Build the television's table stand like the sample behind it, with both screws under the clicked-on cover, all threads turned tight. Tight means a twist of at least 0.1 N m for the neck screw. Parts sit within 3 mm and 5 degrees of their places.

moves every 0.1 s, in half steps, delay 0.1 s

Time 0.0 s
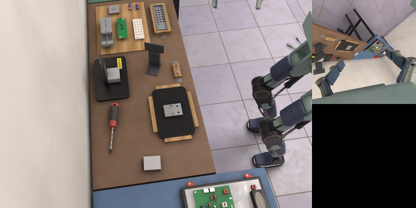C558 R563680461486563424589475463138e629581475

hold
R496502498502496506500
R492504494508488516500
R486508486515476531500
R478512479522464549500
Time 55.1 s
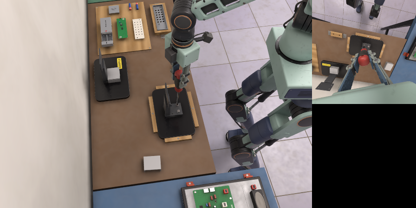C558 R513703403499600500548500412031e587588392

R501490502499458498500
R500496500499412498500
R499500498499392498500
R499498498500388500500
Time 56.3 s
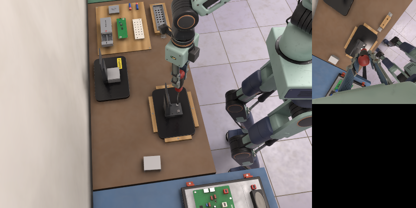C558 R513702402500600500538500593031e585582410

R501500502500386497500
R501500502500388500500
R500500500500388500500
R501498502500388500500
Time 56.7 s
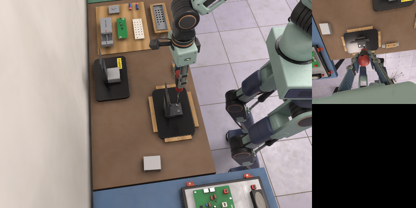C558 R513702402500600500455500589031e584581415

R500498500500386500500
R501500502500386500500
R500500503499386498500e495500509
R498500501500388497500
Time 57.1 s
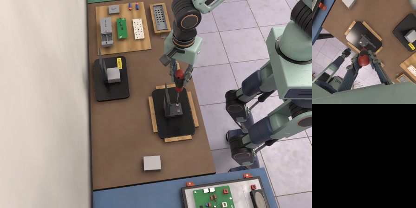C558 R513702403500600500403500524031e583581418

R500500500500388500500
R500502500500394500500
R500506500500434500500
R500512500500478500500
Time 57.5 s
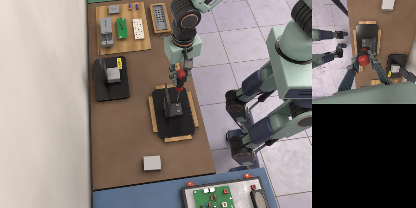C558 R513702403500600500409500458031e582581421

hold
R501504502
hold
hold
R502504499502548499500
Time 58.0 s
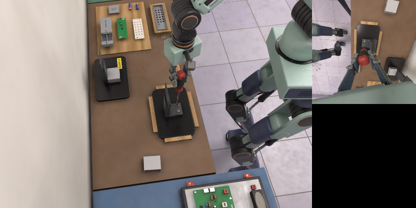C558 R513703403500600500411500454031e582581421

R502504499500594500500
R502504499500614500500
R502504499500614500500
R500504497502616499500
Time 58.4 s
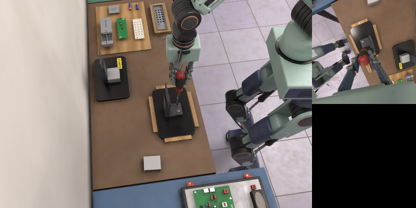C558 R513703403499600500402499519031e583581418

R502504499502614499500
R502504499500616500500
R502504499500616500500e503504475
R500504500499616498500
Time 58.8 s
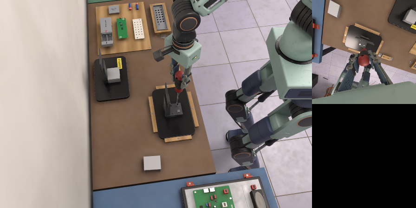C558 R513704402499600500449499586031e583582414

R499504498499616498500
R502504499500616500500
R502504499500614500500
R500504500499616498500e502508467
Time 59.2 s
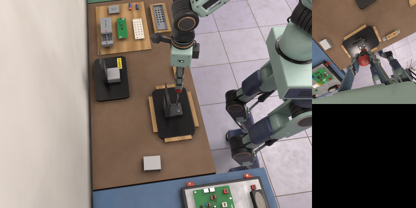C558 R513704402499600500532500595031e584582409

R500504500499614498500
R500504500502616499500
R500504500502614499500
R500504500500616500500
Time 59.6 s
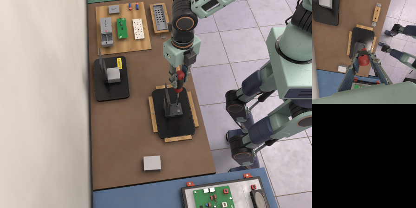C558 R513704402500600500588500548031e585584404

R501504502500614500500
R501504502500616500500
R501504502500616500500
R503504500502616499500e506522451
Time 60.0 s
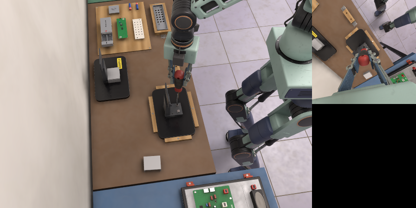C558 R512704403499600499589500455031e586586396

R503502500502610499500
R502496499502568499500
R502490499502516499500
R500490500502458499500
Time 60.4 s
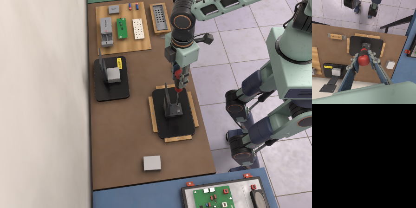C558 R513703403500600500547500412031e588589390

R499496498499410498500
R499498498499390498500
R499498498498388501500
R500500497497388500500
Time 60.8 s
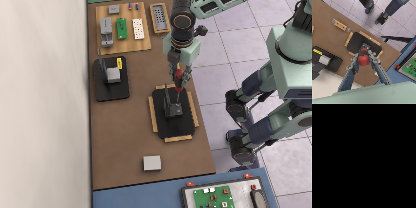C558 R513702403500600500591500460031e587585399

R499500498499390498500
R499498498500388500500
R502498499500386500500
R503500500499386498500e496494521
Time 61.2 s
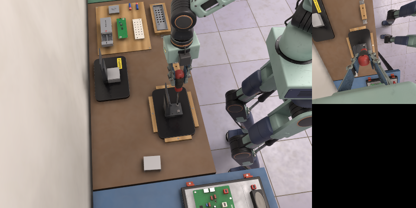C558 R512702402500600500595500531031e585584404

R502500499499386498500
R502500499499386498500
R503500500500388500500
R502498499500388500500
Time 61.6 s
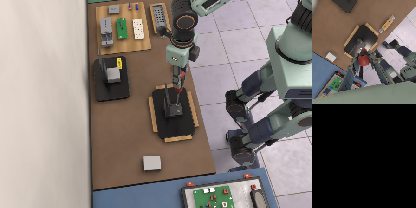C558 R513702402501600500528500596031e584582410

R502498499500386500500
R500500500499388498500
R501500502499388498500
R500500503500388500500
